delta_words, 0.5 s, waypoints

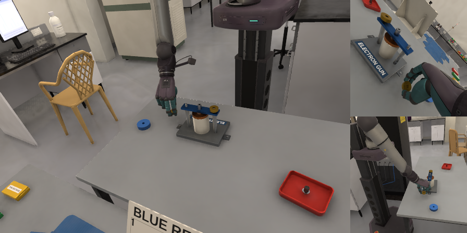R -87 529 751, 1 100 0, -15 0 -99, 22, tips 15 26 124, 24 62 126, 6 64 125, -10 40 60, -21 40 55. Base. Camera 578, -9 60 80, 99 15 0

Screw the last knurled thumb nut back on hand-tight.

R right 19 up 106 near 24 ccw 14 close 15t502516496i498491497m500493498r500501497l500501497 B500500500
